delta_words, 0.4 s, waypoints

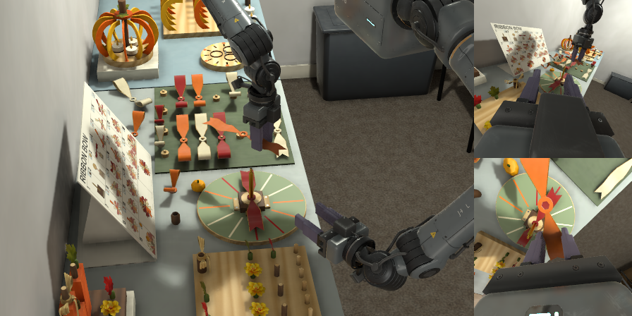R 44 1090 1520, 0 100 0, 60 0 80, 34. L 137 1034 1169, -62 0 78, 78 1 62, 49. Base. Camera 1255, -1 60 80, 100 2 0

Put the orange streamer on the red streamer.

R right 23 down 26 near 82 tipnear 1 ccw 12 close 11 L right 0 tipaway 0
